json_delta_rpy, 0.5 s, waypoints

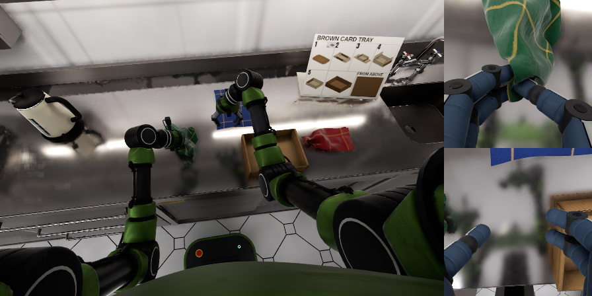R 609 -107 132, 0 0 -100, -3 -100 0, 56, tips 0 -37 146, 12 36 147, -12 36 146. L 539 112 126, 39 0 -92, 0 -100 0, 0, tips 0 4 142, 12 -6 145, -12 -5 147. Base. Camera 99 -10 847, 48 -7 -88, -15 -99 0

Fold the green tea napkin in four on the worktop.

{"right": {"position": {"x": 0.0, "y": -0.2, "z": -0.3}, "grip": 0.45, "index": {"index_x": 0.0, "index_y": 0.2, "index_z": -0.3}, "middle": {"middle_x": 0.0, "middle_y": 0.1, "middle_z": -0.1}}, "left": {"position": {"x": -62.4, "y": -0.2, "z": -50.7}, "rotation": {"roll": 0.0, "pitch": 6.1, "yaw": 0.0}, "thumb": {"thumb_x": 0.0, "thumb_y": -21.4, "thumb_z": -13.7}, "index": {"index_x": 0.0, "index_y": 18.1, "index_z": -10.0}, "middle": {"middle_x": 0.0, "middle_y": 23.4, "middle_z": -13.3}}, "base": {"forward": -0.1, "left": 0.0, "turn_left": 0.0}}
